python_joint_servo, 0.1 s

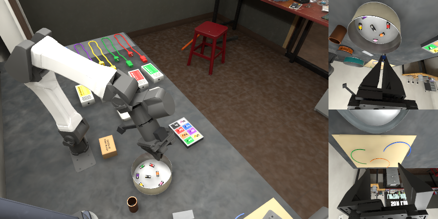R joints 1 -15 119 50 88 -12, 334 -301 122, 45 3 -89, -21 98 -7, 75. L joints 44 -10 123 36 77 -22, 270 69 94, 21 -50 -84, 93 36 2, 8. Camera 109 -260 671, 34 61 -71, 87 -49 0
right.servo_j([0.010, -0.268, 2.077, 0.866, 1.541, -0.208])
right.gripper.move(0.075)
left.servo_j([0.767, -0.178, 2.151, 0.633, 1.352, -0.386])
left.gripper.move(0.008)

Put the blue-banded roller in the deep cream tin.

left.servo_j([0.851, -0.181, 2.161, 0.620, 1.366, -0.359])
left.gripper.move(0.000)
